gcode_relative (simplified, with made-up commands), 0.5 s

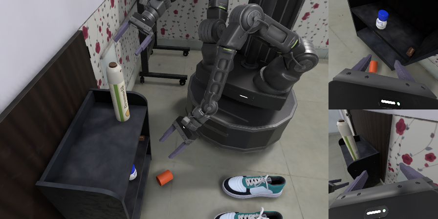R 414 -431 561, 86 -11 -50, 1 -97 23, 110. L 560 -110 240, 57 -37 -73, -46 -88 8, 80. Camera 1013 201 1027, -57 -41 -71, -58 81 0

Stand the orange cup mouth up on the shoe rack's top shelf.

T2 G91 G1 X17.2 Y8.6 Z-110.3 A11.6 B14.6 C6.4 S80.0
